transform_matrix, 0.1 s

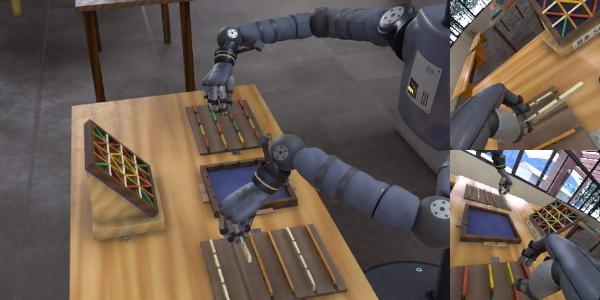R 540 -319 96, 0 34 -94, 57 77 28, 23, tips 15 28 124, 24 66 125, 6 67 125, -10 40 66, -22 39 59. L 620 206 76, -2 0 -100, -100 -5 2, 2, tips 15 -37 125, 23 -55 125, 6 -54 126, -10 -42 58, -22 -42 53. Base. Camera 832 1222 929, -16 -84 -53, -98 20 -3
right matrix: -0.818 0.575 0.000 0.540 0.540 0.769 0.341 -0.319 0.196 0.279 -0.940 0.096; gripper: 0.023; thumb: 0.015 0.028 0.124; index: 0.024 0.066 0.125; middle: 0.006 0.067 0.125; ring: -0.010 0.040 0.066; little: -0.022 0.039 0.059
left matrix: 0.053 -0.998 -0.018 0.620 -0.999 -0.053 -0.001 0.206 0.000 0.018 -1.000 0.076; gripper: 0.002; thumb: 0.015 -0.037 0.125; index: 0.023 -0.055 0.125; middle: 0.006 -0.054 0.126; ring: -0.010 -0.042 0.058; little: -0.022 -0.042 0.053
base: 0.000 0.000 0.000

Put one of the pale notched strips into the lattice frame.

right matrix: -0.819 0.574 0.000 0.540 0.540 0.769 0.342 -0.319 0.196 0.279 -0.940 0.096; gripper: 0.024; little: -0.021 0.039 0.060
left matrix: 0.052 -0.998 -0.026 0.614 -0.999 -0.052 -0.001 0.157 -0.001 0.026 -1.000 0.077; gripper: 0.000; thumb: 0.016 -0.046 0.122; index: 0.023 -0.052 0.124; middle: 0.006 -0.049 0.123; little: -0.022 -0.041 0.053
base: 0.000 0.000 0.001
